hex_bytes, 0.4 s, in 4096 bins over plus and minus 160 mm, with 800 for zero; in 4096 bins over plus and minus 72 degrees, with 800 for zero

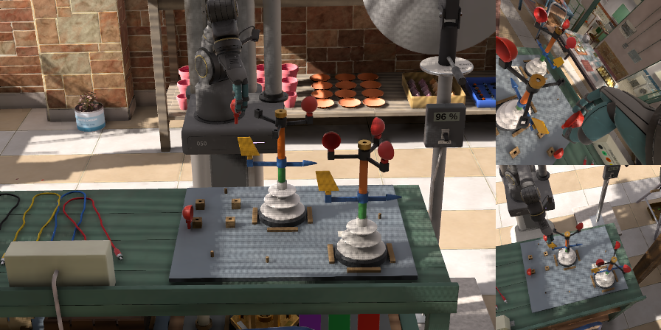R -44 717 1751, -3 100 7, 23 7 -97, 30, tips 13 17 104, 18 59 105, 3 60 105. Base. Camera 1891, -1 45 89, 100 3 0

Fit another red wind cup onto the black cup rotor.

A23A4973280982C996CEA800800800800800800800800800800800800
